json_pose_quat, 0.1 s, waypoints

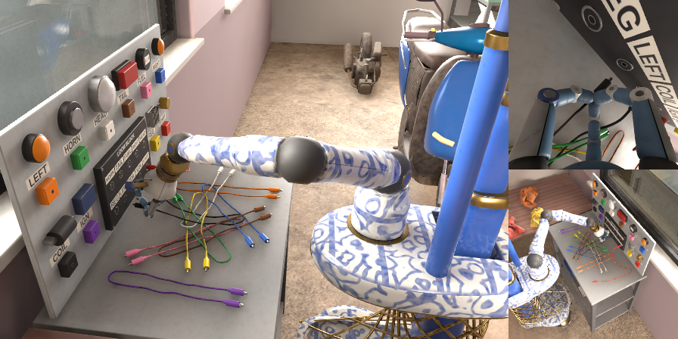R 680 39 36, 51 -14 -85, 18 -95 27, 1, tips 0 -7 133, 8 4 129, -7 6 133. Base. Camera 264 973 742, 11 -85 -51, -99 -13 1
{"arm": {"position": [0.680, 0.039, 0.036], "rotation": [0.109, 0.953, 0.124, 0.255], "gripper": 0.001, "thumb": [0.000, -0.007, 0.133], "index": [0.008, 0.004, 0.129], "middle": [-0.007, 0.006, 0.133]}, "base": [0.000, 0.000, 0.000]}

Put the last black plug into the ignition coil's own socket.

{"arm": {"position": [0.681, 0.038, 0.044], "rotation": [0.108, 0.952, 0.125, 0.256], "gripper": 0.000, "thumb": [0.000, 0.001, 0.128], "index": [0.003, 0.002, 0.126], "middle": [0.002, -0.001, 0.125]}}
